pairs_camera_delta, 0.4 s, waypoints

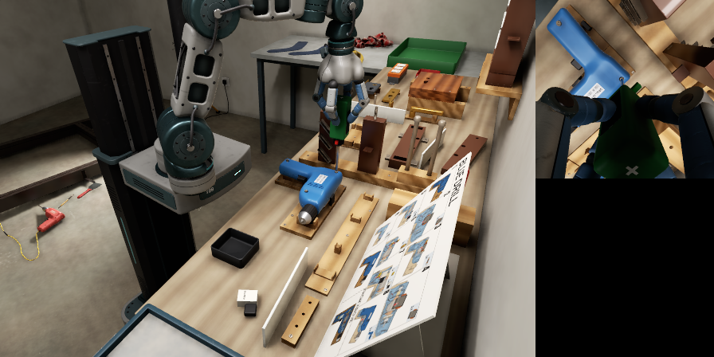R 184 -163 928, 9 82 56, 86 21 -46, 34, tips 0 -24 156, 28 0 157, 0 29 157, -25 0 157. Base. Camera 624, -3 -83 -55

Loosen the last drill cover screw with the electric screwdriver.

position x=+1 y=+8 z=+5 rotation rx=-0.3 ry=-0.5 rz=+0.2 grip=-15 thumb thumb_x=+0 thumb_y=+39 thumb_z=-28 index index_x=-55 index_y=+0 index_z=-50 middle middle_x=+2 middle_y=-55 middle_z=-48 ring ring_x=+52 ring_y=+0 ring_z=-48 | base forward=+0 left=+0 turn_left=+0.0
